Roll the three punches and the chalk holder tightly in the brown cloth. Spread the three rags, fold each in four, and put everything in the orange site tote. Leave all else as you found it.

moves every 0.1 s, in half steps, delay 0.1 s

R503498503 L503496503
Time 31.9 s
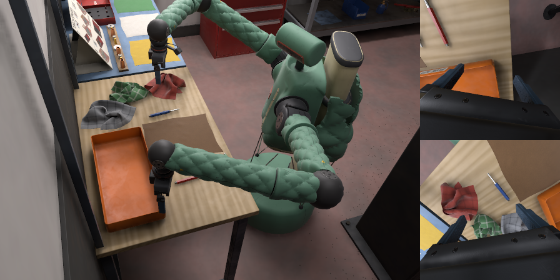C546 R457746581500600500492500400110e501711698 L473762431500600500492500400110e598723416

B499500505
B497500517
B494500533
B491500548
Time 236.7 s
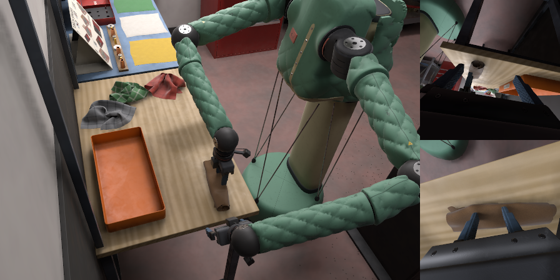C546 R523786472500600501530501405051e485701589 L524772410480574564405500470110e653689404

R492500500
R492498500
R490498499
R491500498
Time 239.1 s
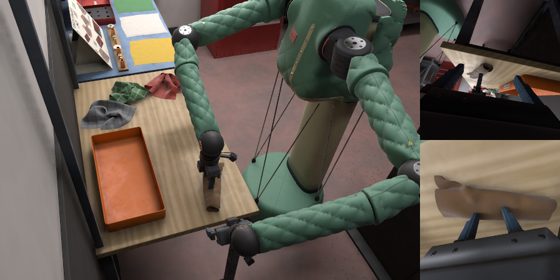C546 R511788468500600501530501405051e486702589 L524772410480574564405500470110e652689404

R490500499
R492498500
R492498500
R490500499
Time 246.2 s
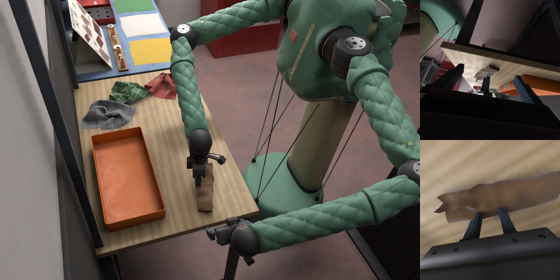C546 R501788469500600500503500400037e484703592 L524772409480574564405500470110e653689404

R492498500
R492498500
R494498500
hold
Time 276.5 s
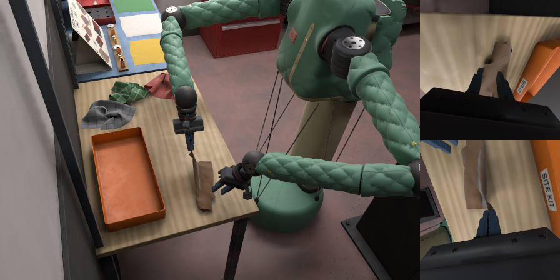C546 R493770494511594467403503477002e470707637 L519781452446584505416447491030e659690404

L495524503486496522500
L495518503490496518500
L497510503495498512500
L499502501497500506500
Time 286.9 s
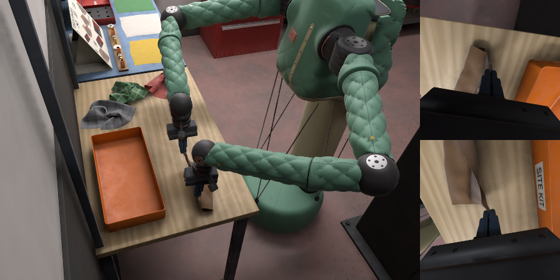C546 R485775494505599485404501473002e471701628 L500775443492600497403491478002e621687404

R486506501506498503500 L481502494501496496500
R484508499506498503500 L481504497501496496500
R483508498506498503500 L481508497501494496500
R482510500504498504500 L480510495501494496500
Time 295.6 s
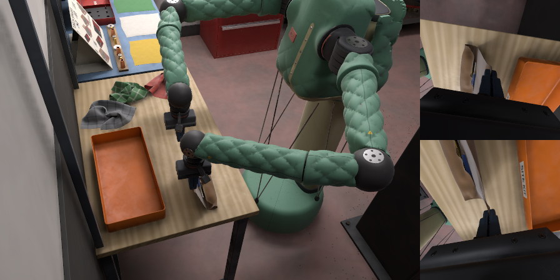C546 R482757494500600500403500476002e472687620 L496761441500600500403500477002e616683405

R479506497 L483504495
R480506495 L481504497
R478508494 L481506497
R477510496 L483508495
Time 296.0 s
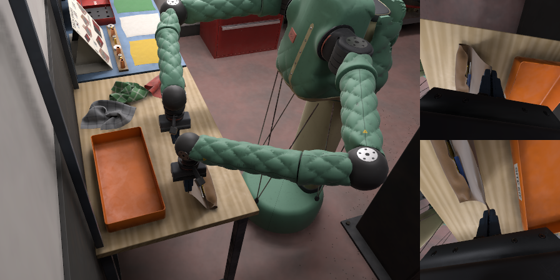C546 R477759493500600500403500476002e472689619 L491763440500600500403500477002e612682406

R479508497 L483508495
R481500497 L484500497
R486492498 L486492498
R493484502 L494484500
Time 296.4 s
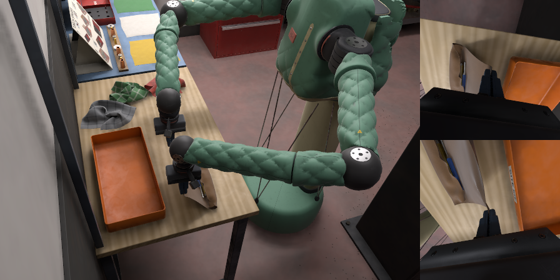C546 R473761491500600500403500476002e472690618 L488764438500600500403500477002e609683406

R506480505 L506482503
R517480508 L516480506
R523482510 L522482509
R525484511 L523484510
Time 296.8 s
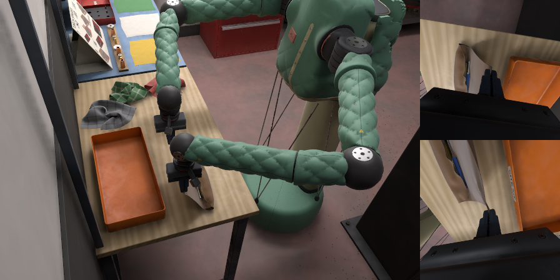C546 R474758492500600500403500476002e472688618 L489762439499600500403499477002e610683406

R525484511 L522486509
R525484511 L522486509
R526486510 L520486507
R525486509 L522486509
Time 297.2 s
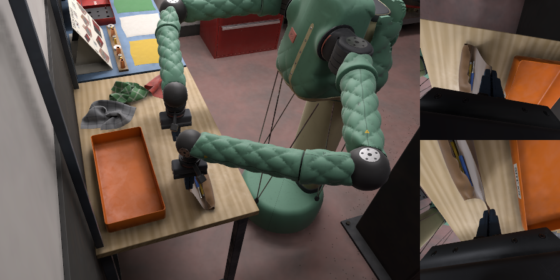C546 R479756494500600500403500476002e472687620 L493759440499600500403499477002e613682405

R525486509 L522486509
R523486510e502498491 L523486507
R525488511e502496489 L522488509
R525490511 L523490510e503498500
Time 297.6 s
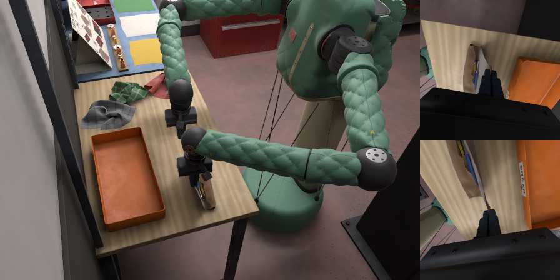C546 R484754495500600500403500476002e471686621 L498757441499600500403499476002e617682405

R525494511 L523494510
R525490511 L522488509
R526496513 L525496509
R525496511 L523494507
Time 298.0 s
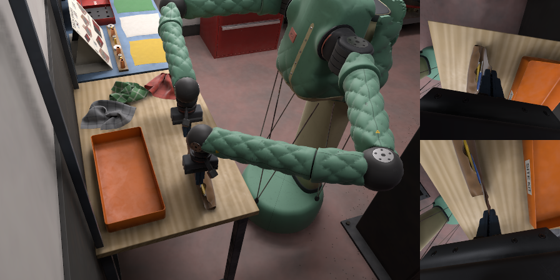C546 R489753497500600500403500476002e471684622 L502756443499600500403499477002e621681404

R526496510 L523494510
R523496510 L522494509
R522494509 L520496507
R516494509 L516496506
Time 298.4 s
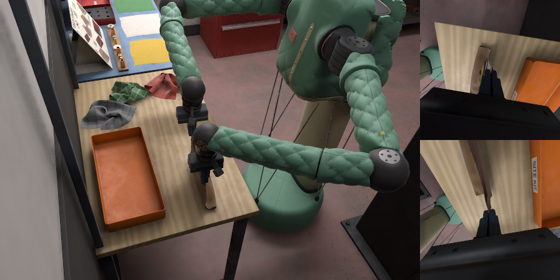C546 R494753498500600500403500476002e471684622 L506756444499600500403499476002e625681404

R512496508 L510496507
hold
L503496503
hold
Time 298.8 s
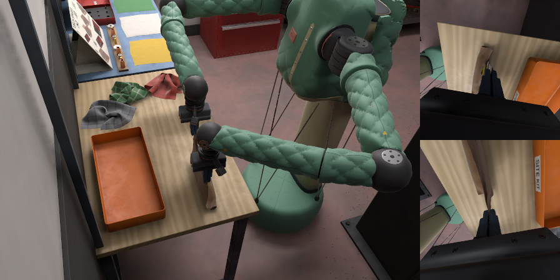C546 R495752499500600500403500476002e471684623 L508756445499600500403499477002e627681404

R503496503
hold
hold
hold
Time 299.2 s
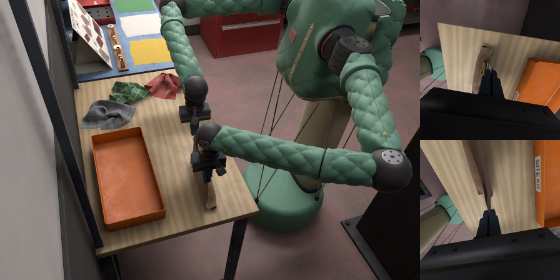C546 R496752499500600500403500476002e471684623 L508756445499600500403499477002e627681404

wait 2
R504496504500500503500 L506496503
R510498504 L512498505
R519498506500500503500 L520498507499500501500
R525498509500500503500 L527498508499500504500
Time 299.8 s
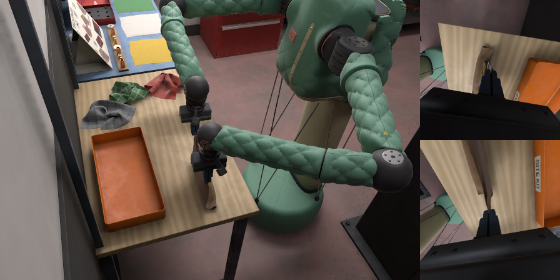C546 R496752499499600500403499476002e471683622 L509756445499600500403499477002e628682403

R528498511499500504500 L532498510499500504500
R530500511499500504500 L532500510499500504500
R530502511497500506500 L530500511499500504500
R530502511497500506500 L530500511499500504500
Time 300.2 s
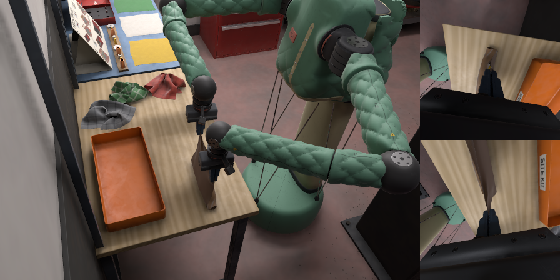C546 R502753500496600500403496476002e471683622 L515756447496600499403496477002e634682403

R530502511499500504500 L530502511497500506500
R532504510500500506500 L530504508497500506500
R532506510499500507500 L527506508497500506500
R532508510499500507500 L527508508499498504500
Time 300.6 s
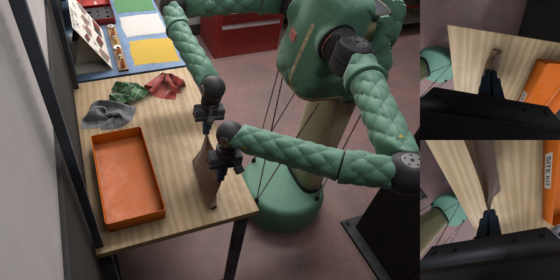C546 R508754502492600499403492476002e471682621 L521758448492600498403492477002e641683403

R529510510497500506500 L527508508499500504500
R529512510497500506500 L527510508497500506500
R529512510497500506500 L526510507497500506500
R529512510500500506500 L526510510497500506500
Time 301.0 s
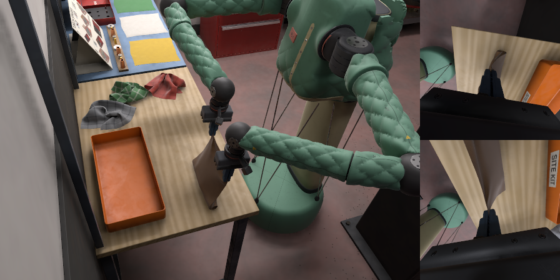C546 R514757503488599497404487477002e472682620 L526760449488599497404488477002e647684403

R529516510499500507500 L525512509497500506500
R526516510497500506500 L525514509499500507500
R525518509497500506500 L523516507499500507500
R525518509499500504500 L520516507497500506500
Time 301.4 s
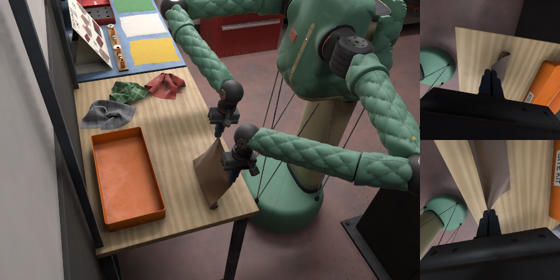C546 R519761505483599496404483477002e472683618 L531763451484599496404484477002e653685404

R523520510499500507500 L520516507497500506500
R523522510 L520518507497500506500
R522522509499500507500 L520520507497500506500
R520522507499500507500 L519520506499500507500
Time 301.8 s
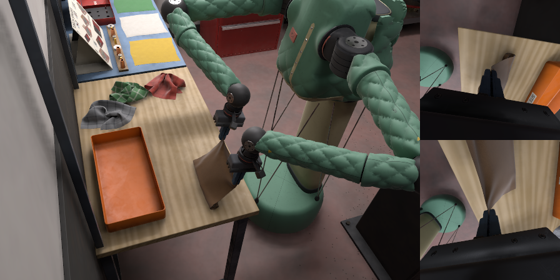C546 R524766506479598495405479477002e473685615 L535768452480598495405479477002e658686404

R519524506499500507500 L517520505499500507500
R516526506497500506500 L516520506497500506500
R516526506497500506500 L514522505497500506500
R515526508497500506500 L513524506497500506500
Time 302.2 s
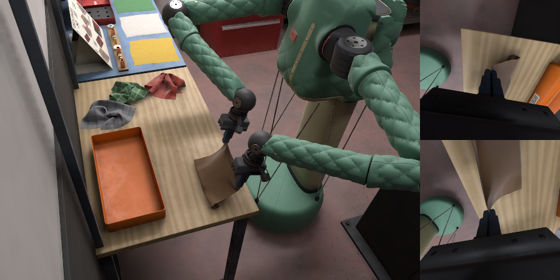C546 R528771507475597495406474477002e474688612 L538773453475597494406475477002e663687405

R513528506499500507500 L512526505497500506500
R512528505499500507500 L510524504499500507500
R510530504499500507500 L510526504499500507500
R509528505497500506500 L509524505499500507500
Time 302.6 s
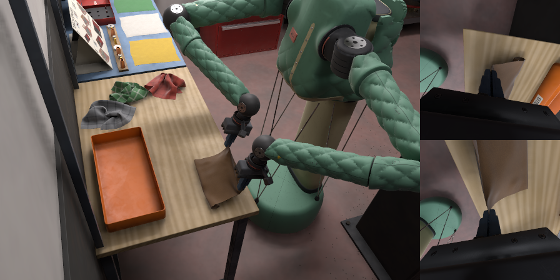C546 R530778507470595493407470477002e475691609 L541778453471595493407470478002e665688405

R506528505497500506500 L506524505497500506500
R504528504497500506500 L504526504497500506500
R503528503499500507500 L503526503497500506500
R501524501499500507500 L501524501497500506500
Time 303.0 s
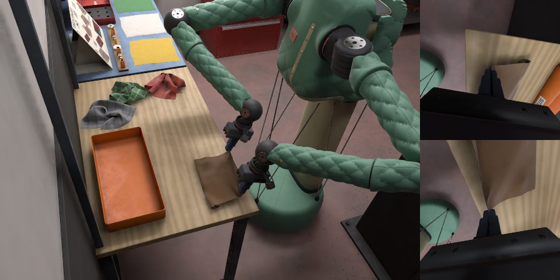C546 R531784508467594492409466478002e476694607 L542784454467594492409466478002e666689406

R500520503 L501518501
R500510503 L501510501500500503500
R502504504
hold
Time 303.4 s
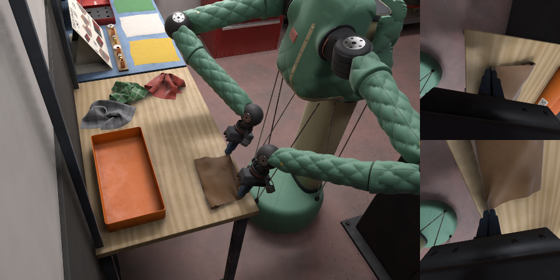C546 R531789508464593492410463478002e477697605 L542789454464593491410463478002e665690405

hold
hold
R501496501
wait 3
R504496504499500501520 L504496504499498501520
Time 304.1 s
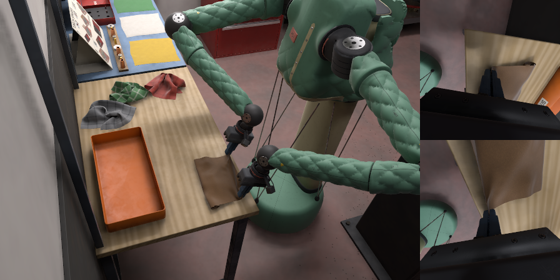C546 R531789508464593492410463478002e477697605 L542789454464593491410463478002e665689405

R507496507 L507496504
R510496507 L509496505
R509496505 L509496505
R506498503
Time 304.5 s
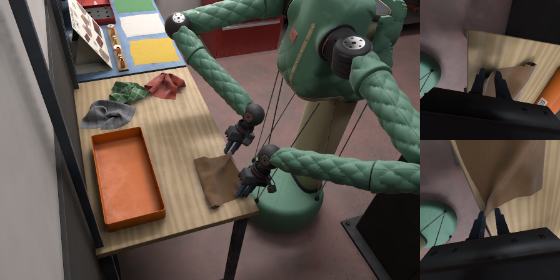C546 R533789508463593491410462478022e477697605 L543789454464593491410462478022e666689406

hold
hold
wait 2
L503496503
hold
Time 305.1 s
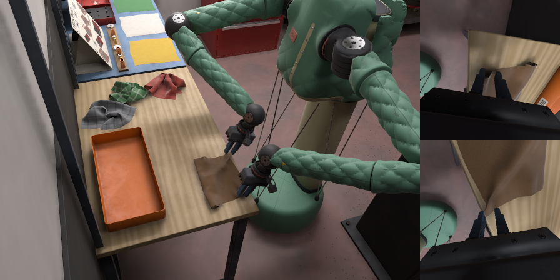C546 R533789508463593491410462478022e477697605 L543789454464593491410462478022e667689406

hold
hold
R506490503 L504490504
R510482504 L509482505
R514470505 L513470506
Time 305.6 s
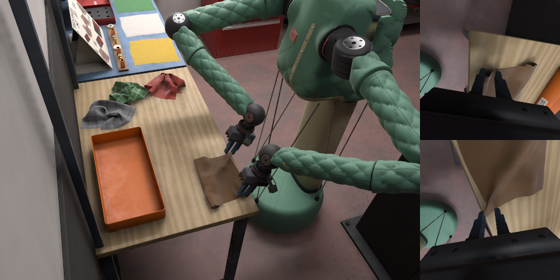C546 R533789508463593491410462478022e477697605 L544788454464593491410462478022e667689406

R516464506 L516464506
R514464505499498499500 L513464506503502500500
R507470504496498496500 L509470505507502498500
R499476501488496489500 L501478499514502496500
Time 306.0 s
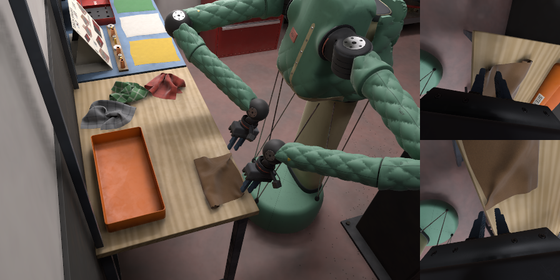C546 R536782509464593491410462478022e477694605 L546782455463593492410462478022e672688407

R492480503481492483500e479508562 L495482493522504496500
R482486505478490480500 L491484489527506494500
R476486506478490480500 L489484482528506496500
R473486506479492481500 L485486478527506497500
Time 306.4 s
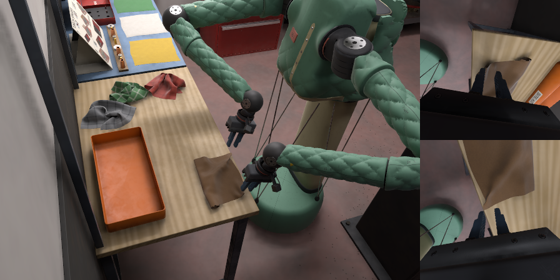C546 R534779509474594478408469477022e473694617 L546779453466594506408469475022e676686408

R468486506478492480500 L483488471528506496500
R465488506478492480500 L480488471528506496500
R463490505476490481500 L476488473528504496500
R466492502476490481500 L476490476528504496500
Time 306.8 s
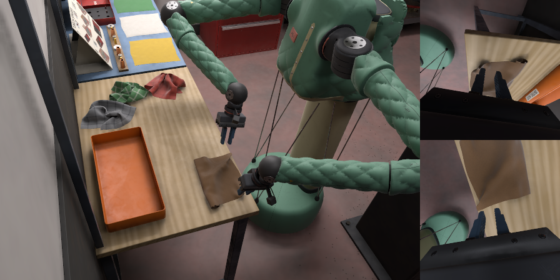C546 R528776510489592463405479476022e470699635 L542777448470592526406477474022e676686408

R467492500478492480500 L476492479528506496500
R470494497476494481500e501530565 L476494484528506498500
R468496493474496484500e505534558 L475496486530504500500
R470500492474498484500e507540552 L474498487530502500500
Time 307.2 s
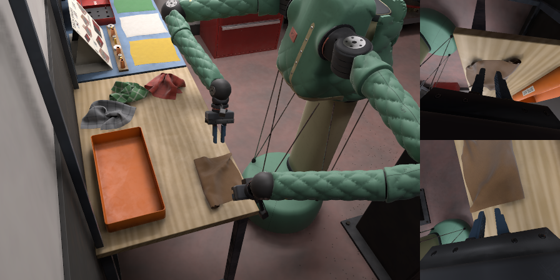C546 R520775509504586449405488473022e469705652 L536776443474585545405485473022e670687406

R470502492474498484500 L472500489530502500500e444506487
R470506492472498486500 L471506490530502500500e436506488
R468508490472498486500 L468506488530502500500
R466512491472498486500 L467510489530502500500
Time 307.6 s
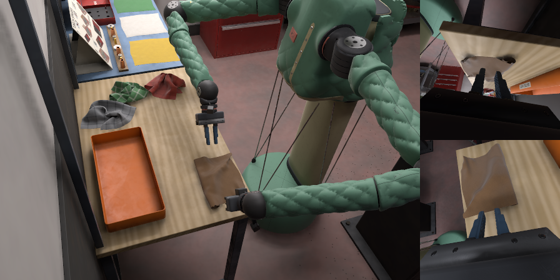C546 R514776507513574434404493473022e471713663 L530776440475573563404491472022e662688405

R467512489474498487500 L468514490530502500500
R468516490475500486500 L468514490528502501500
R474512490478500488500 L471512493524502500500
R480510493483500492500e500502494 L477510496518502500500
